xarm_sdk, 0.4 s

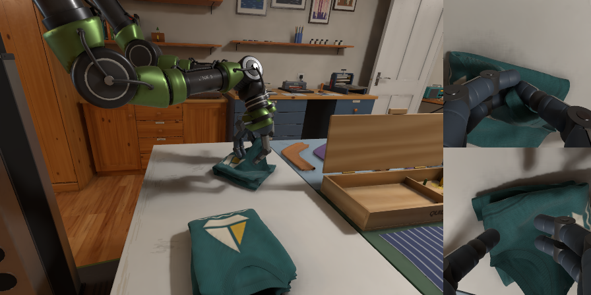R 549 -106 95, -9 15 -99, -53 83 17, 33, tips 0 -26 146, 12 25 147, -12 25 147. L 647 26 89, -5 4 -100, 77 -63 -7, 0, tips 0 5 142, 12 -6 144, -12 -13 146. Base. Camera 283 -655 362, 29 88 -37, 95 -30 3
right.set_servo_cartesian([548.8, -106.2, 95.0, 170.1, 0.3, -147.5])
right.set_gripper_position(225)
right.move_thumb(0.0, -25.8, 145.6)
right.move_index(11.5, 24.7, 146.6)
right.move_middle(-11.5, 24.6, 146.7)
left.set_servo_cartesian([646.5, 25.8, 88.8, -176.3, 0.2, 51.0])
left.set_gripper_position(0)
left.move_thumb(0.0, 5.1, 142.1)
left.move_index(11.5, -5.9, 144.1)
left.move_middle(-11.5, -12.5, 145.7)
base.move(0.0, 0.0, 0.0)

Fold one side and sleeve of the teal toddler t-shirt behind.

right.set_servo_cartesian([558.5, -117.7, 99.8, 170.8, 0.2, -147.4])
right.set_gripper_position(253)
right.move_thumb(0.0, -28.1, 145.6)
right.move_index(11.5, 27.5, 146.6)
right.move_middle(-11.5, 27.1, 146.7)
left.set_servo_cartesian([636.9, 35.4, 108.8, -177.3, 0.1, 50.2])
left.move_thumb(0.0, -0.5, 139.7)
left.move_index(11.5, -2.1, 142.3)
left.move_middle(-11.5, -4.3, 142.6)
